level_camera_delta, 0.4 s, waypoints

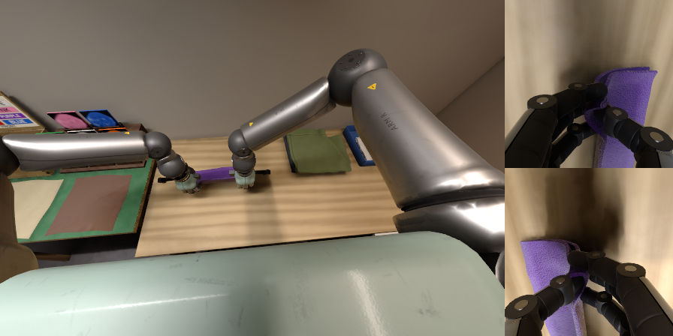R -29 659 342, -1 98 19, 8 19 -98, 2, tips 0 -13 144, 23 -11 141, 0 6 147, -23 -4 144. L -250 660 320, -2 98 19, -8 -19 98, 2, tips 0 14 144, 23 8 140, 0 -6 148, -23 5 144. Base. Head -5 58. Camera 1480, 0 85 53, 100 0 0

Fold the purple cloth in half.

R505520470500500500498t500524487i500498499m500480491r500491495 L500515470500500500498t500476487i500501500m500520491r500508495 B500499500 E500500
